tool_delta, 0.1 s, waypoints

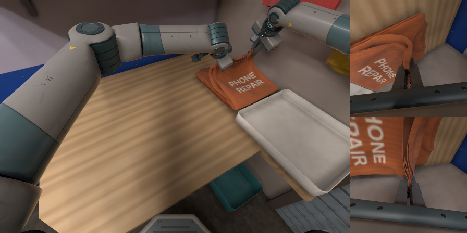R 384 381 728, 12 83 55, -44 -45 78, 7. L 217 393 641, 36 71 61, -44 -45 78, 7. Base. Head 0 50. Camera 1349, 0 77 64, 100 0 0

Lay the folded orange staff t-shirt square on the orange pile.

R506507519500501500498 L509506513500501500497 B500500500 E498500
